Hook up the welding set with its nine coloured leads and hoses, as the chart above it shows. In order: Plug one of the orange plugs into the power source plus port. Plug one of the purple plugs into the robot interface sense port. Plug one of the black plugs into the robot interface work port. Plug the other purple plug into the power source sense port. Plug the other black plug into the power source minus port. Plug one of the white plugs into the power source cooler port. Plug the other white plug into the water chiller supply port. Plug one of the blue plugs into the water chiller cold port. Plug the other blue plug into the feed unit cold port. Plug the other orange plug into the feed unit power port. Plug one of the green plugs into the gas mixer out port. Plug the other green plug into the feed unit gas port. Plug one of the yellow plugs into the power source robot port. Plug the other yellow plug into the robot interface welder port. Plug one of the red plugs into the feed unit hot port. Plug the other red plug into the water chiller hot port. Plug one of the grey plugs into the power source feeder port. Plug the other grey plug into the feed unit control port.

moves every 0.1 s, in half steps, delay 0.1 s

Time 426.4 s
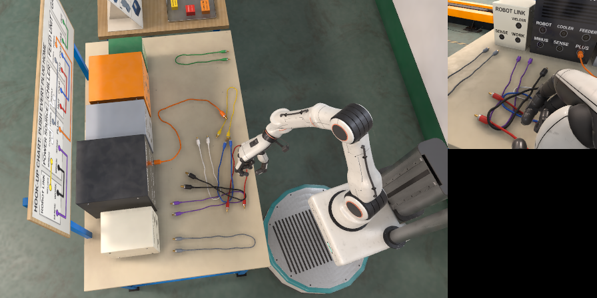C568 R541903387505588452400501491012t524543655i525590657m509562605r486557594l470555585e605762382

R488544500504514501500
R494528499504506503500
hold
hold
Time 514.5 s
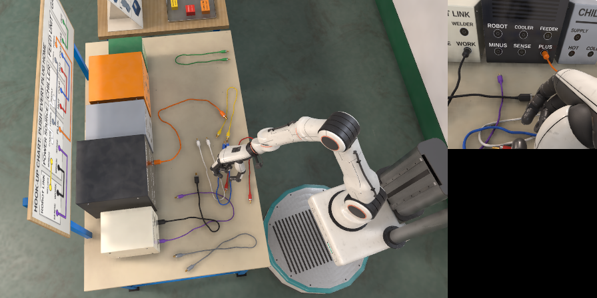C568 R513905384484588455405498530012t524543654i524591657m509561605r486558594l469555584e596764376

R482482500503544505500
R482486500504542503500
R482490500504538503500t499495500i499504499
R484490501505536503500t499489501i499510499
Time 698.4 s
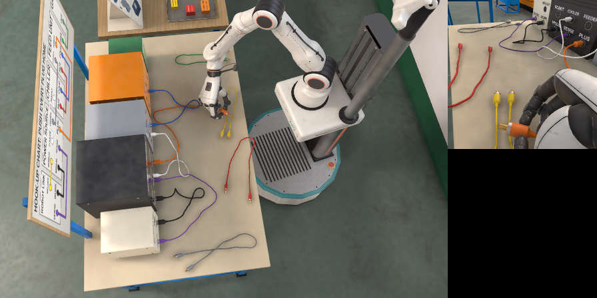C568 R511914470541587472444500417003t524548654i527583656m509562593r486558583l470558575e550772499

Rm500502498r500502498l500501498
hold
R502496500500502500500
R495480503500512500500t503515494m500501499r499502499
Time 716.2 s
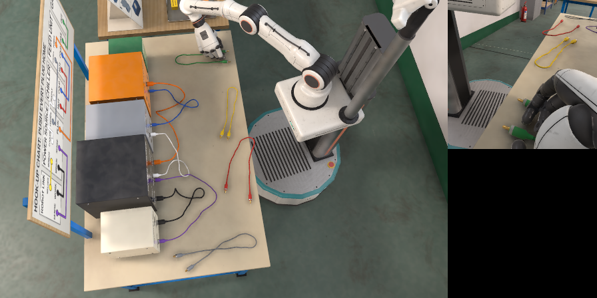C568 R510920564547588509519500402014t524541655i524592657m509561605r486557594l469555584e541821532

Rt500499500i500498500
Rt501507498i501495498m500500498r500500498l500500498
R504502499500500502500t500502500i500499500m500500501r500500501l500500501
R504506499t500502500i500502500m500500501r500500501l500500501
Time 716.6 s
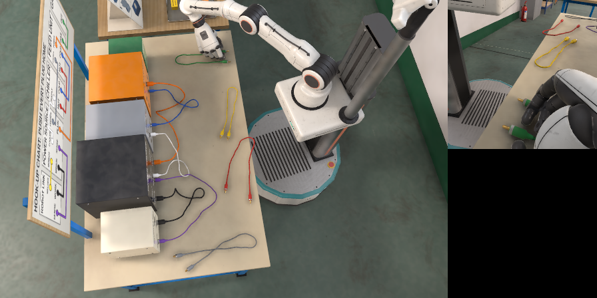C568 R510920564546588509519500402013t524541654i525589656m509562605r486557593l470555584e541821532

R502508498
R502506498
R502506498
R502498498t500500501
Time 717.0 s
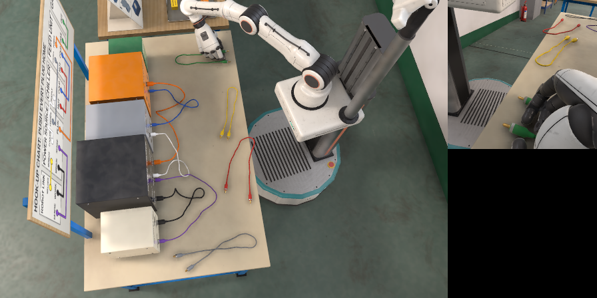C568 R510922564546588509519500402012t525543654i525591656m509562605r486557594l470555584e541821532

Ri499500501
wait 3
Rt499500500
R502498498500500498500t499502500i500497500
R502496498502498492500t500505500i501495500
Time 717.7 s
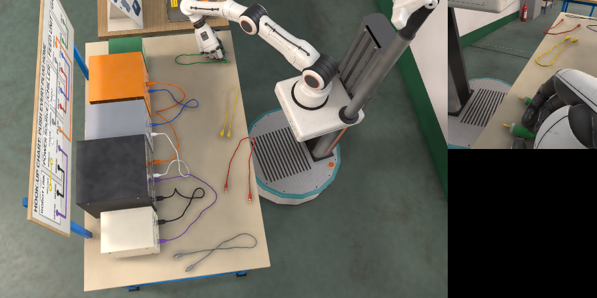C568 R510922564546588509519500402012t525543655i524591657m509562605r486557594l470555584e541821532

R502496498502496488500i501495500
R500496500i500495500
Rt500502500i500496500
Rt500502500
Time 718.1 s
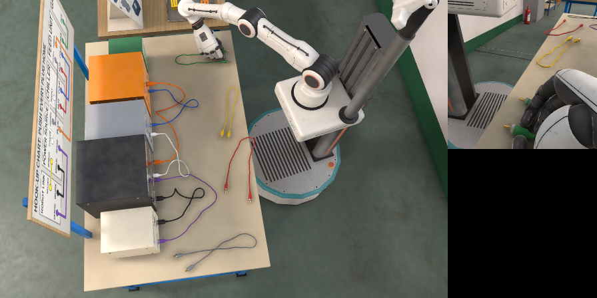C568 R510921564551586510521499402005t525547655i525586657m509562605r486557594l470555584e540825531

Rt499498499i500499499
R502498498t500503498i501495497m500500499r500500498l501500499
Rt500501500i501497500m500500501r499500500l501500500
Rt500504501i500496501m500500501r500500501
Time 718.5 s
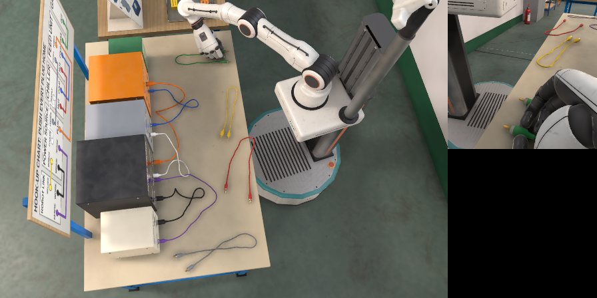C568 R510921564551586510521499402003t524548654i526583656m509562605r486557594l470555584e540825531

Rt500503501i500497501m500500501r500500501l500500501
R502498498t500499500i500499500
Rt501505497i501494496m500500497r500500497l500501498
Rt501511494i502488493m500499495r500500496l501500496
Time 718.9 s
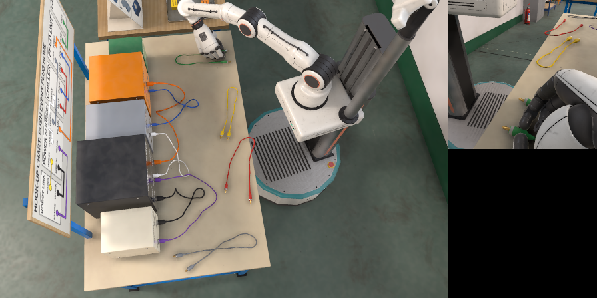C568 R510921564551586510521500402000t524550655i526580657m509561606r486557594l470555585e540825531

Rt502516492i503486491r500500496l501501496
R502496498t502514494i503487493m500500495r500500496l501501496
R502490498t501510496i502491496m500500495r500500496l501501496
R502482498t501507497i500493497r500500496
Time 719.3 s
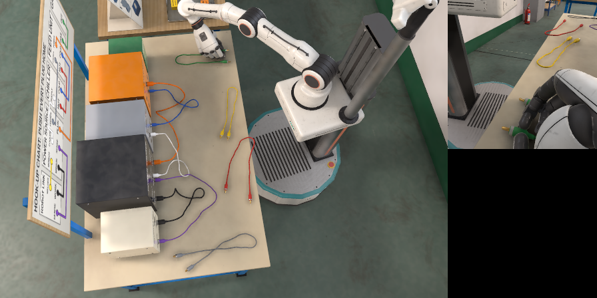C568 R510921564551586510521500402000t524551654i527580656m509561599r486557589l470557580e540825531

R502472498m500500496r500501496l500501497
R502464498m500500496r500501496l500501497
R502460498m500500496r500501496l500501497
R502466498m500501496r500501496l500501497
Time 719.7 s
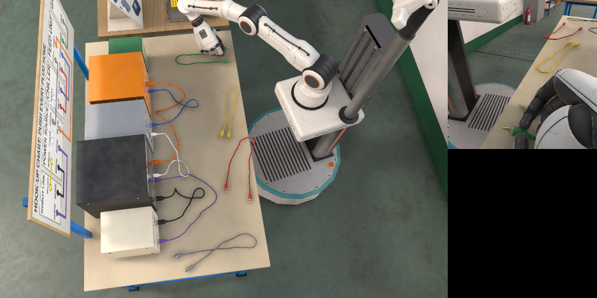C568 R510915564550586511521500402000t524551654i526580657m509561594r486558584l470558575e541821531

R502482498500500498500
R502496498m500502498r499502498l500501498
Rm500502498
Rr499502499
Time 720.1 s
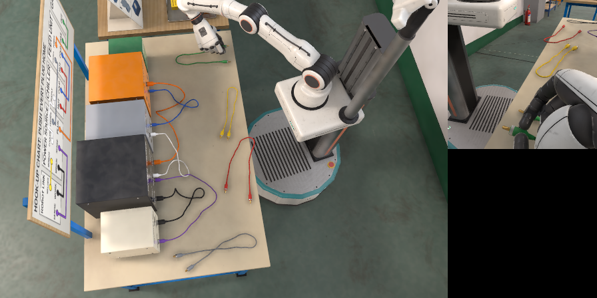C568 R510912564551585511521500402000t524551654i526580657m509563590r486559580l469559573e541818530

R502496498500502500500t501508497i501492496
R503480496500512500500t501509496
R503462495500524500500r500501499
R502452488500540502500i502491495
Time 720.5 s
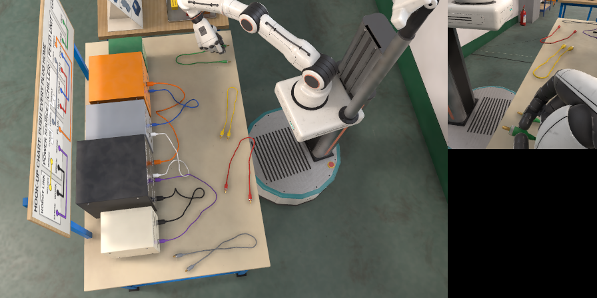C568 R510909563552585508515500401000t524551654i526580657m509564589r486560580l469559572e541817531

R503452484500552502500t502510496
R501454484500558502500t502512495i502489494
R497458483500560502500t502514493i503487492
R494462480500560502500t502516492i503485491
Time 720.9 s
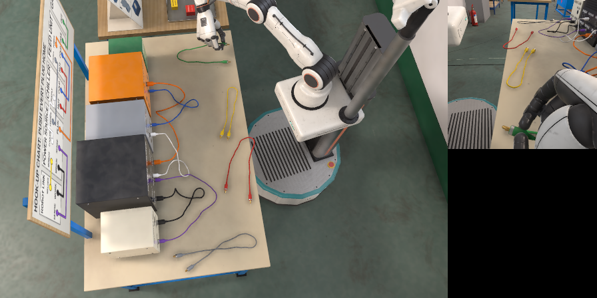C568 R510900559550586488477500403000t524551655i526580657m509564589r486561579l469559572e548807534

R491464482500560502500t502518491i503483490
R487468481500562502500t503519490i503481489
R487472483500560502500
R483476484500560502500
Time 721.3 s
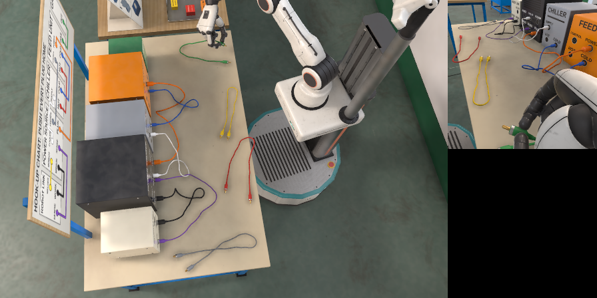C568 R507893555540586468437500422000t524551655i526580657m509564589r486561579l469559572e557793535

R479478484502560502500
R477484483502560502500
R475486483502560502500
R470490486504560503500
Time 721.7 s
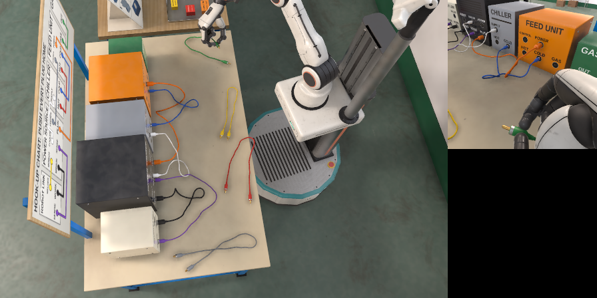C568 R501889551522586454410500457000t524551655i526579657m509564589r486561579l469559572e566780532

R466492485504560501500
R462496484504560501500
R460500484504560503500
R458504486504560501500
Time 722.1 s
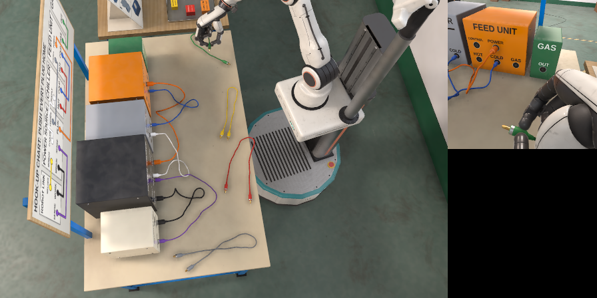C568 R492888548500587450400501501000t524551655i526579657m509564589r486561579l469559572e573769524

R454508487504560501500
R448512486504558501500
R445514487504558501500
R447516489504554501500
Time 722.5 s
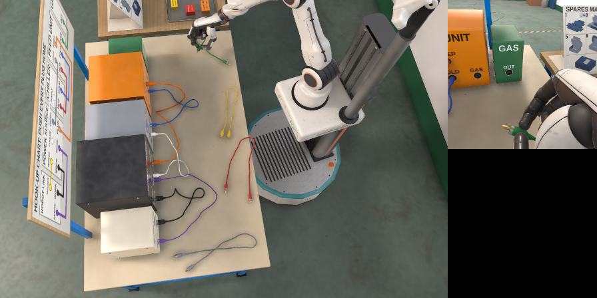C568 R480890546479587455410501544000t524551655i526579657m509564589r486561579l469559572e574762515

R451516490504550499500
R455516491504542499500
R461514492504534501500
R466514495502530500500
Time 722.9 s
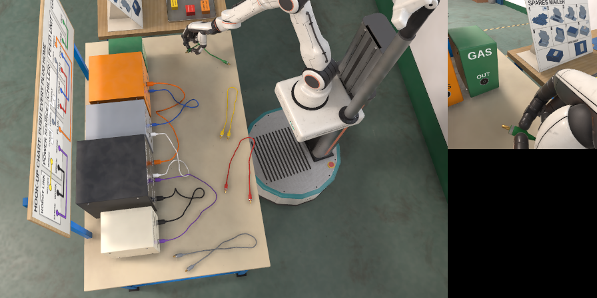C568 R468894546466587466430501571000t524551655i526579657m509564589r486561579l469559572e570761508

R470512496502526498500
R472510496502522498500
R474508497504520501500
R476508497504518501500
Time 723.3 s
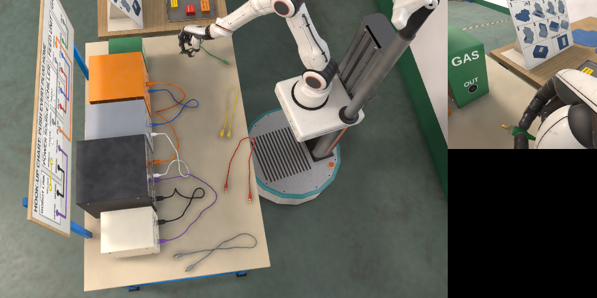C568 R462897545461588472444501583000t524551655i526579657m509564589r486561579l469559572e565762504

R478508498502516498500
R478510498502518498500
R476510497502518500500
R476512499502518500500
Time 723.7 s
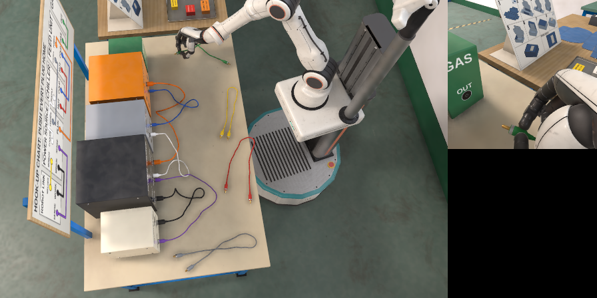C568 R456899545458588478455501589000t524551655i526579657m509564589r486561579l469559572e561764502

R474512499502518500500
R474514497502520498500
R470514498502520498500
R464518497500522500500
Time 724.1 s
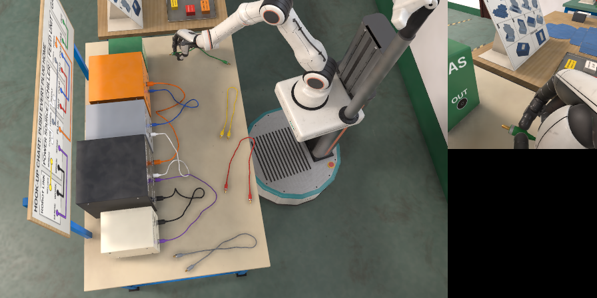C568 R450902545455588484467501594000t524551655i526579657m509564589r486561579l469559572e555768500

R456520497502524500500
R445524497502524498500
R440528496500520498500
R442526495500512500500
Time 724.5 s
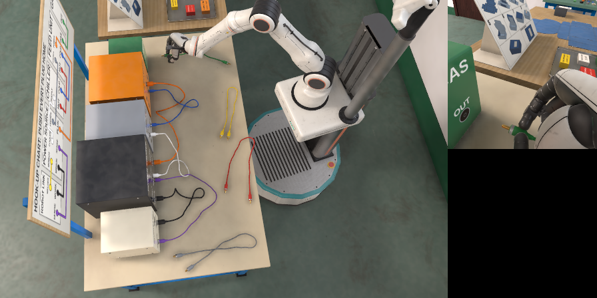C568 R438907545454588491483501599000t524551655i526579657m509564589r486561579l469559572e546775498

R452518495
R474506497
hold
hold
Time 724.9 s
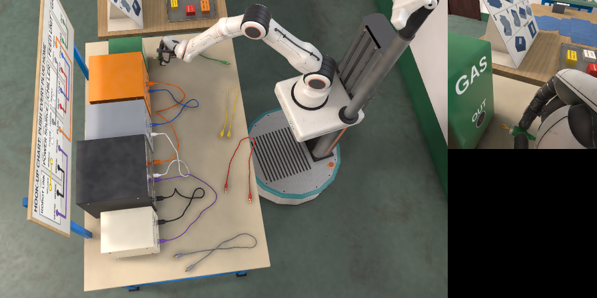C568 R430911545454588493487501599000t525551655i526579657m509564589r486561579l469559572e539784497

Rt502515492i503486491m500500499l500501500
R502498500t501511495i502490494m500501498r499501498l500501499
Rt501508496i502492495m500501499
R502498500r500501499
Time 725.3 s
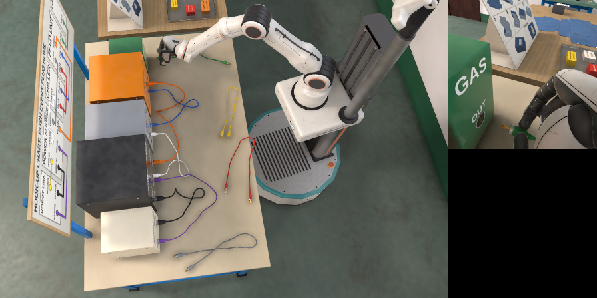C568 R430911545453588493487500599000t524551655i526579657m509565588r485561579l468560571e539784497

Rl501499501
R502498500
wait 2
R500496500502500498500m500499501r500500501
R490494500504502493500
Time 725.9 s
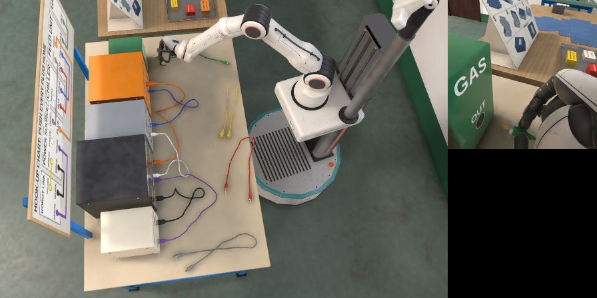C568 R430911545453588493487501599000t524551654i526579657m509565588r486562578l469559572e539784497

R479494494503504486500
R475494491503504484500t501510495i501491495
R476494489503504484500t501512494i501489494
R477496491502502488500t502514493i502487493
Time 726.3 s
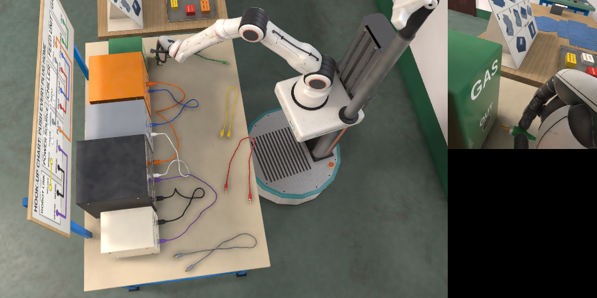C568 R426910545460592496489499599000t524551654i526579657m509564589r486562579l469559572e537787495

R479498494t502516492i503485492
R489498496500500500500t502517491i503484490
Ri503484491r499500499
Rt502512494i503488493m500501499l500501499
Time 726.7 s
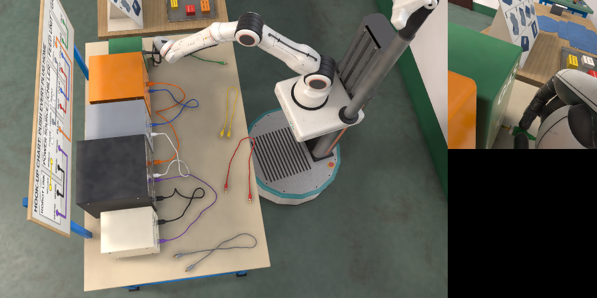C568 R422911544465594497490499599000t524551654i526579657m509564589r486562579l469559572e534791494

R502498500t501508496i502492496
hold
Rm500500501l501500500
Rm500499501
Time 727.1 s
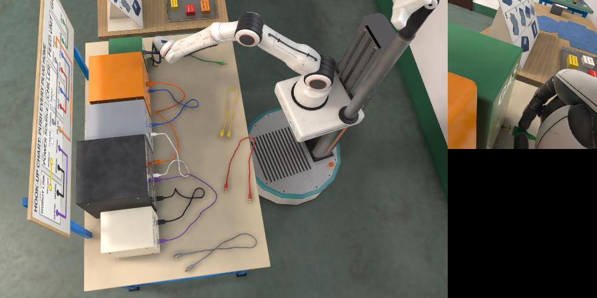C568 R422910544465594497490499599000t524551654i527579657m509565588r485561579l468560571e534791494

R500496498500496502500
R496496497499494504500
R494496499
R494498499
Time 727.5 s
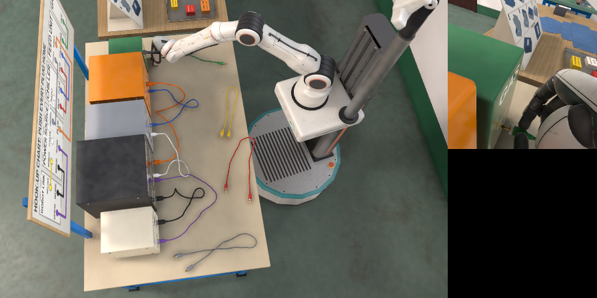C568 R421910544464593496487499599000t524551654i527579657m509564589r485561579l468560571e534791495

hold
hold
hold
hold
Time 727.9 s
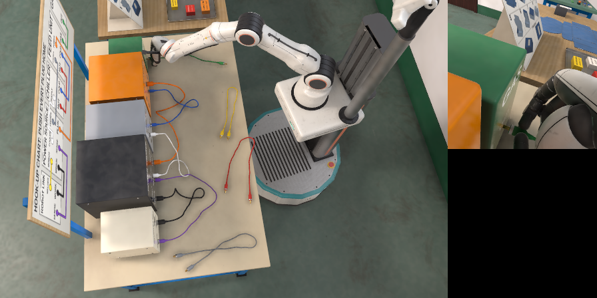C568 R420910544464593496487500599000t524551654i527579657m509564589r485561579l468560571e534792495

hold
R501496496
hold
Rt501509496l501499501
Rt502511495i502489494
Rt502513494i502488493
R500496498t502516492i502485491
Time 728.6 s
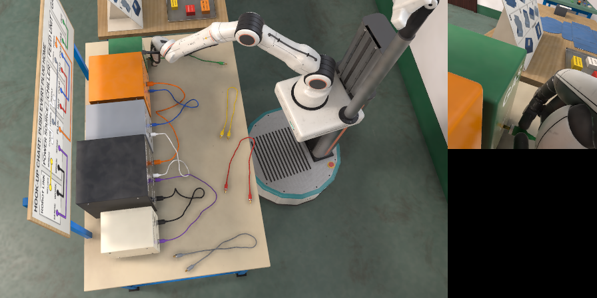C568 R420910543464593496487500599000t525551654i527580657m509564589r485561579l469559572e534792495

R497496495t503518491i503483490
R493496495t503519490i504482489
R489496492t503518491i503483490
R488494489t502518490i501481488
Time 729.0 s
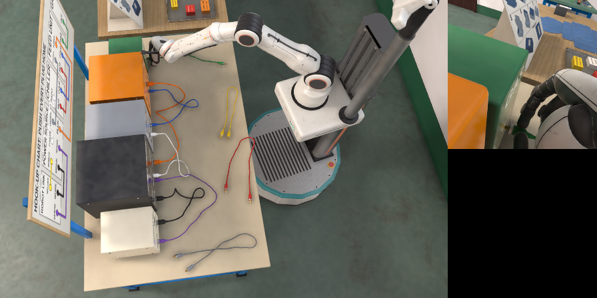C568 R419910543464593496488500599000t524552654i527580657m509564589r485561579l469559572e533792494

R489494492
R487494493
R483494493
R483496493
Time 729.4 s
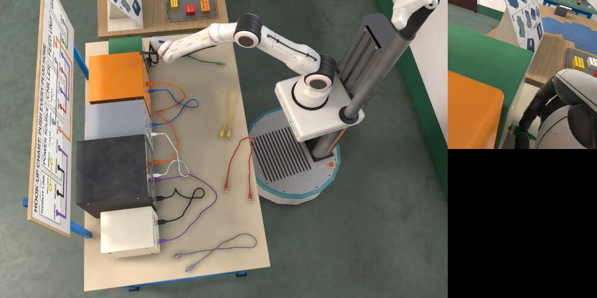C568 R418910543464593496488500599000t523552654i526580657m509564589r485561579l469559572e533794494

hold
R491494492
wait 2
R493494493t503512494i503487493
R497494493t501503499i501497499
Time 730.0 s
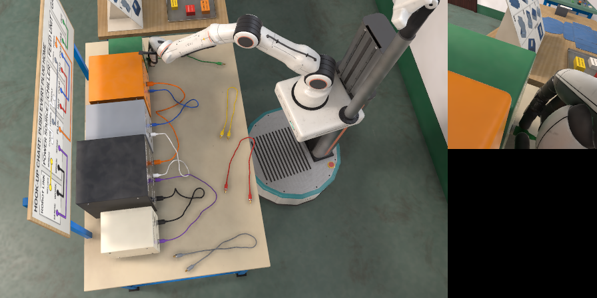C568 R417910543464593496488500599000t523552654i526580657m509564589r485561579l469559572e532794494

Rt500499500i500501500l500500501
Rt500498500l500500501
R501498496t500497500i500501499l501500500
R505496497t500496500i500501499l501500500
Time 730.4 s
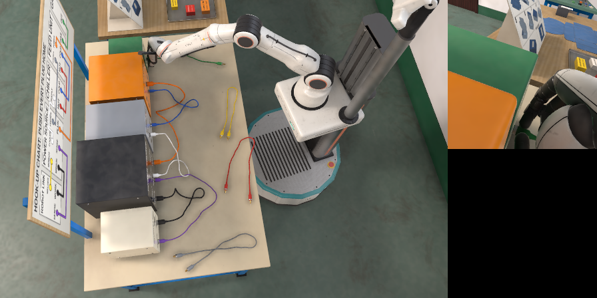C568 R416910542463593496487500599000t523552654i525583658m509564589r485561579l468559572e532794494

R509490498t500493500i499506499m500499504r500499502l501499502
R514482501500500502500t501493500i499509499m500498509r501495505l500500505
R531476510498500510500m500497511r500499507l501498505
R548472516496500520500i500503500m500499510r500499505l502498508
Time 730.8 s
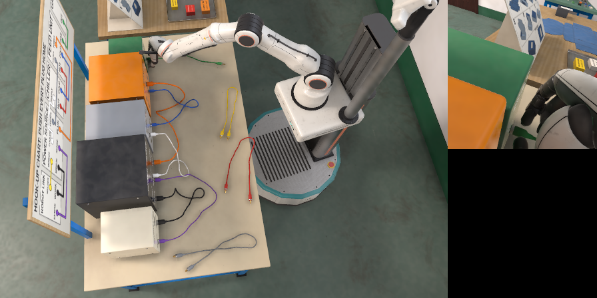C568 R418907542462592496487500599011t524544654i525591657m509562595r486558583l468559575e533792494

R555474513496498518500i500499500m500500507r500499509l501498506
R547478507m500501505l500500504
R530486504500500502500l500500503
R514494501r500500502
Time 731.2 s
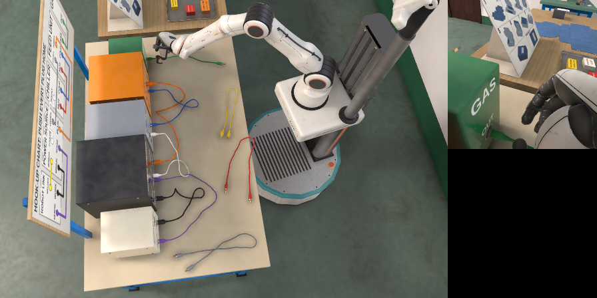C568 R428902544453588494486500599012t524543654i525591657m509562604r486557592l469557582e541781495

hold
Rr500500501l501499501
hold
R502496498
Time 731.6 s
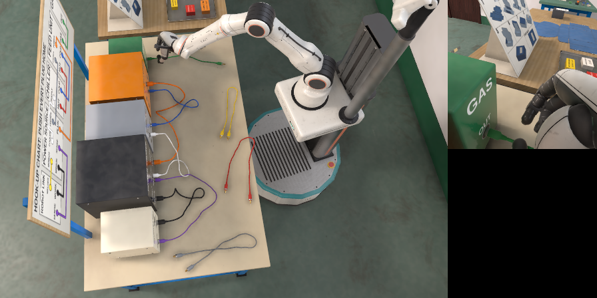C568 R428902545453588494487500599012t524543654i525591657m509562605r486557594l469556584e542780495

R506494499
R528486502
R558476505
R590474510
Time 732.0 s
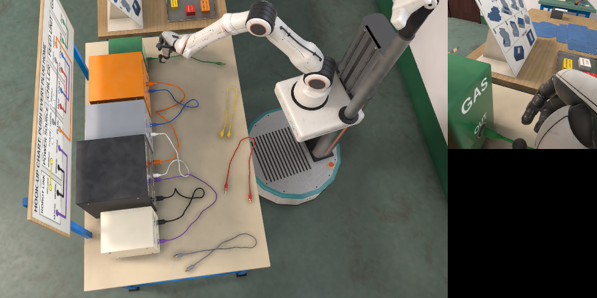C568 R432901545453588494487500599012t524543654i525591657m509562605r486557594l470555585e543778495

R610482510500498500500
R596492507500490500500
R572498506498482500500
R548500505498478500500
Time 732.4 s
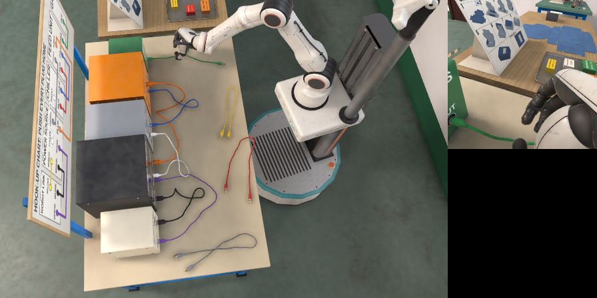C568 R452897546453588492482499598012t524543654i525591657m509562605r486557594l470555585e555767496

R532500504498478500500
R524500503498478500500
R520500502498478500500
R518500500500480500500
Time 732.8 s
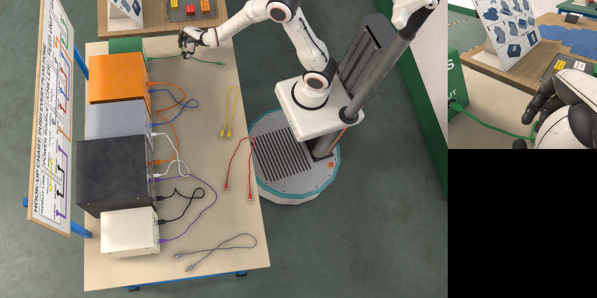C568 R459898547456588484466500594012t524543654i525591657m509562605r486557594l470555585e561763499

R514498501500482500500
R514498501498482502500
R514498501498482502500
R514500501500482500500
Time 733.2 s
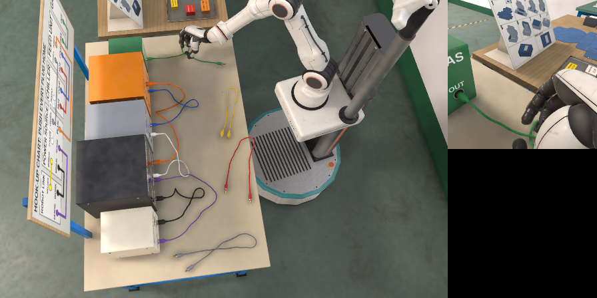C568 R462898547458588478453500588012t524543654i525591657m509562605r486557594l470555585e563763502

R513498498500480500500
R515500499500478502500
R516500501500476502500
R518500502498474500500
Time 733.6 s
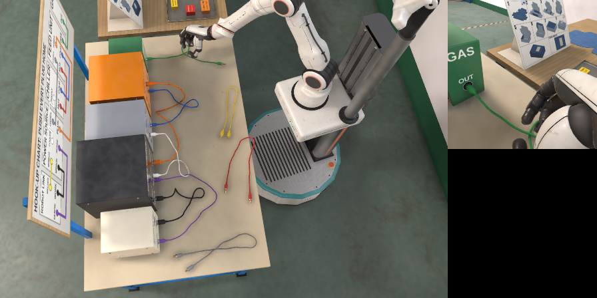C568 R465899547462588473441499581012t524543654i525591657m509562605r486557594l470555585e565763505

R518500502498472500500
R522502500498464500500
R524502501498460500500
R528502502498452502500
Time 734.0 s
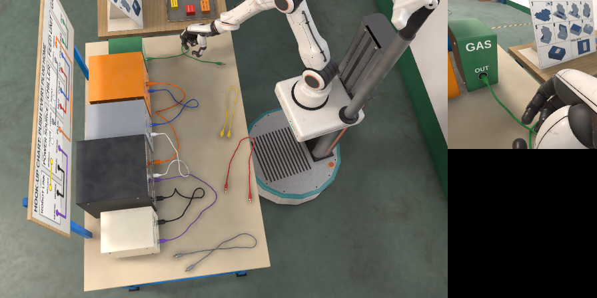C568 R470899547470588464424500565012t524543654i525591657m509562605r486557594l470555585e567764510

R530504502500444502500
R532506504500440500500
R530506502498440500500
R528506502498440500500
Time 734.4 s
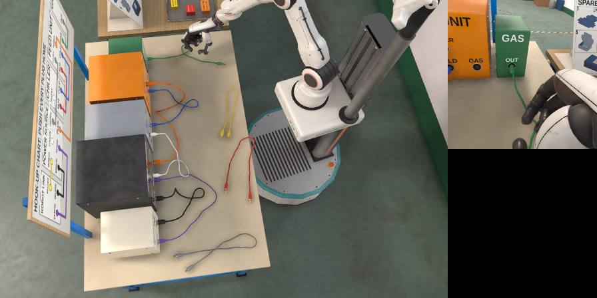C568 R477900548487589456404500528012t524543654i525591657m509562605r486557594l470555585e567769520

R526504501498440500500
R524504501498440502500
R525506499498440502500
R525508499498440500500
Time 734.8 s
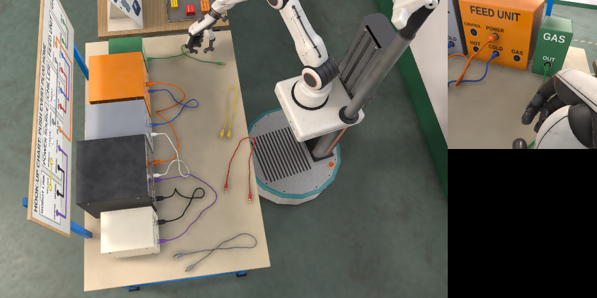C568 R483902548507588454401500484012t524543654i525591657m509562605r486557594l470555585e563779528

R523508498498440500500
R521508496498440502500
R522510494498440502500
R522510494500438500500
